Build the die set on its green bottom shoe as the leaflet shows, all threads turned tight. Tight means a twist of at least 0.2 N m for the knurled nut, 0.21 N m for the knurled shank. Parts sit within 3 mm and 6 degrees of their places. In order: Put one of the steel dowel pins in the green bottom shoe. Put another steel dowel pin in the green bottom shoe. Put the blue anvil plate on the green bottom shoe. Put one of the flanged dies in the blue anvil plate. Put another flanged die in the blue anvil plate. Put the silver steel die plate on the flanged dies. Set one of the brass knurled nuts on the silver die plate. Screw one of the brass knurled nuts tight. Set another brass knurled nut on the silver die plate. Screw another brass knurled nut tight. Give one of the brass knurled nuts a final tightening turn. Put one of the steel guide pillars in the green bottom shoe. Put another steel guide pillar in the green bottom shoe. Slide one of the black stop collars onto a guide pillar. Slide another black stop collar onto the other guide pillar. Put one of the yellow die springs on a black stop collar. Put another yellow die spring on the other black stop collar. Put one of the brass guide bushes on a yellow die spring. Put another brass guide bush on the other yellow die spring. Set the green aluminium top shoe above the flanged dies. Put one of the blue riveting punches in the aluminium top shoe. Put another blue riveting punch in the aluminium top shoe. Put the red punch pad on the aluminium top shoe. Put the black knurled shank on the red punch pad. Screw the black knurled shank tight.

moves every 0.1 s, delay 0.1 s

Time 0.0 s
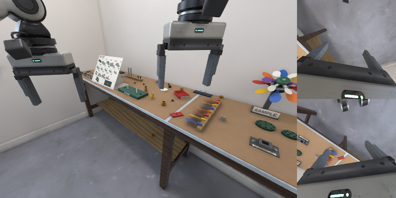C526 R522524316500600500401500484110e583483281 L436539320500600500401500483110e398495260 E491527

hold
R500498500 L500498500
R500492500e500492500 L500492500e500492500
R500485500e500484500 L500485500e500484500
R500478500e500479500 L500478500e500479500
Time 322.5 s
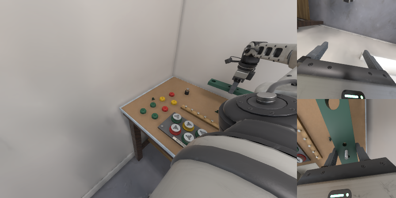C540 R616589376500600499570500572053e600523307 L393533266500600500431500428110e398490195 E454540

R490475500e502497495
R477487499e503497494
R464494497e503496494
R455498497
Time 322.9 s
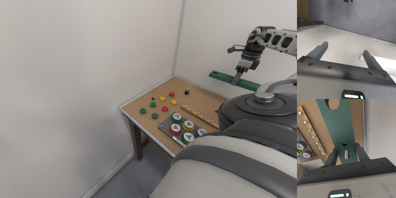C540 R611578376500600500570500571053e601521305 L393533266500600500431500428110e398490195 E454540

R454500496
R461501497
R473500498
R486499499
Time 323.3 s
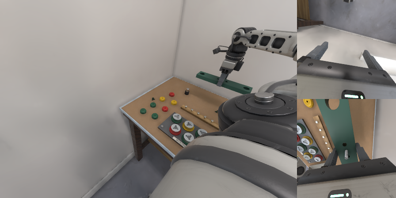C540 R593579375501600500570500571053e602519303 L394534266500600500431500428110e398490195 E454540

hold
hold
hold
hold
B499500500
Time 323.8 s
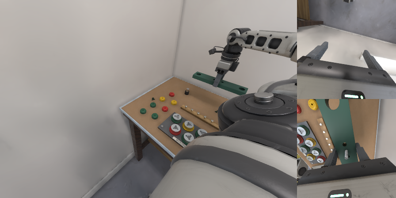C540 R589579375500600500570500572053e602519304 L394534266500600500431500428110e398490195 E454540

B495500500
B488500500
B478500500
B469500499
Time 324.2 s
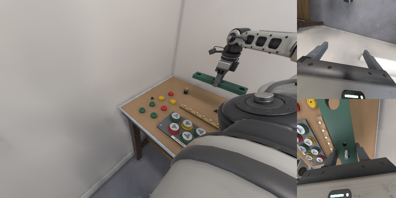C540 R589579375500600500570500572053e602519303 L394534266500600500431500428110e398490195 E454540

B460500499
B453500499
B447500500
B442500500
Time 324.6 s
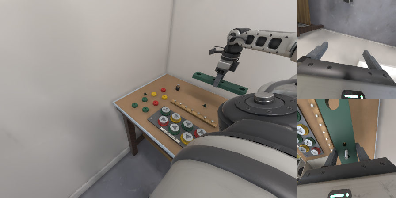C540 R589579375500600500570500572053e600519305 L394534266500600500431500428110e396490197 E454540

B437500499
R500497499 B433500499
B431500499
B430500499
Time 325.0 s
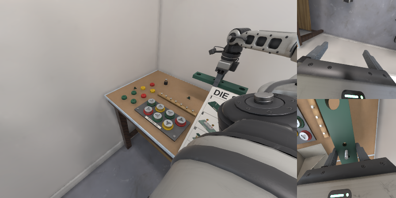C540 R589579375500600500570500572053e599519306 L394534266500600500431500428110e395490197 E454540

B430500499
B431500499
B434500499
B438500499
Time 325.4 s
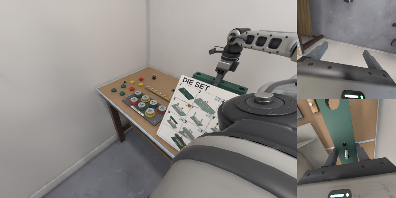C539 R589579375500600500570500572053e601519304 L393533266500600500431500428110e397490195 E454540

B443500500
B449500500
B456500500
B463500499
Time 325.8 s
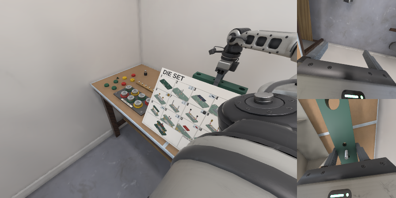C539 R589579375500600500570500572053e600519305 L393533266500600500431500428110e396490197 E454540

B471500499
B480500500
B489500500
B495500500
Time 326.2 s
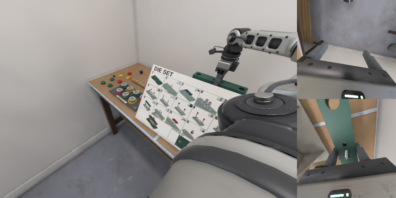C539 R589579375500600500570500572053e601519304 L393533266500600500431500428110e397490195 E454540

B493500500
B485500500
B474500500
B465500500
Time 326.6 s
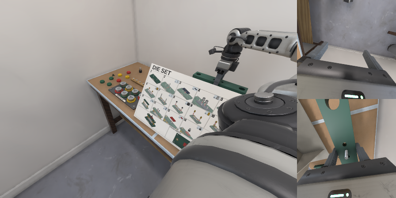C540 R589579375500600500570500572053e601519304 L394534266500600500431500428110e397490196 E454540

B457500499
B451500499
B445500500
B439500500
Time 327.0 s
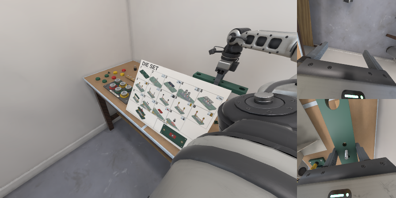C540 R589579375500600500570500572053e600519305 L394534266500600500431500428110e396490197 E454540

B435500499
B432500499
B431500500
B430500500
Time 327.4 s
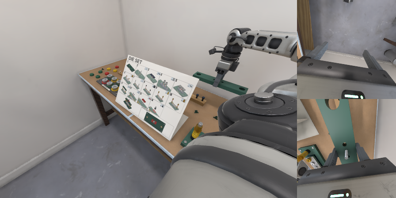C540 R589579375500600500570500572053e599519306 L394534266500600500431500428110e395490197 E454540

B431500499
B432500499
B435500499
B439500500
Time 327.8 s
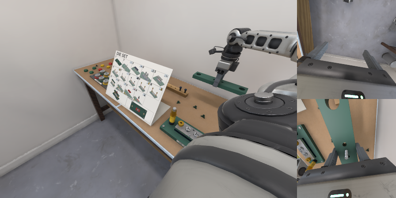C540 R589579375500600500570500572053e599519306 L393533266500600500431500428110e395490197 E454540

B444500500
B450500500
B457500499
B465500500
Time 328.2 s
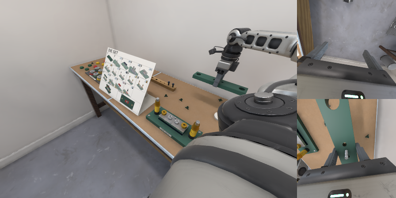C539 R589579375500600500570500572053e601519304 L393533266500600500431500428110e397490195 E454540

B474500500
B482500500
B491500500
hold
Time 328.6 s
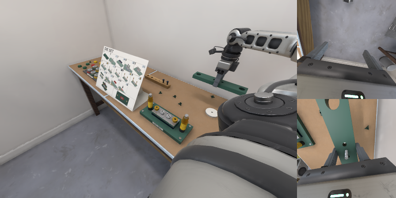C539 R589579375500600500570500572053e601519304 L393533266500600500431500428110e397490195 E454540

hold
hold
hold
R498497499
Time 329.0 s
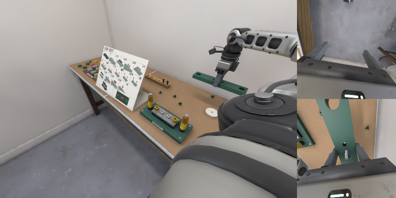C540 R589579375500600500570500572053e601519304 L393533266500600500431500428110e398490195 E454540

R490498496
R480500491
R468501486
R459501483
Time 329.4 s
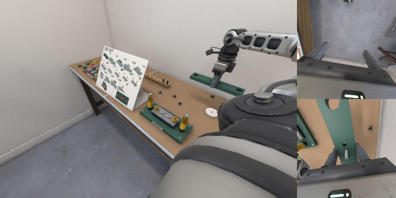C540 R581580371500600500570500572053e602519302 L393533266500600500431500428110e398490195 E454540

R455501482
R454502481e499503503
R453502481
R454502481
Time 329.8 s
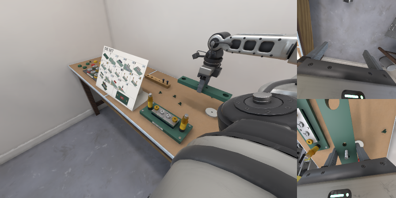C540 R561582363500600500570500571053e601519304 L393533266500600500431500428110e398490195 E454540

R454502481
R454502481
R453502481
R453502481
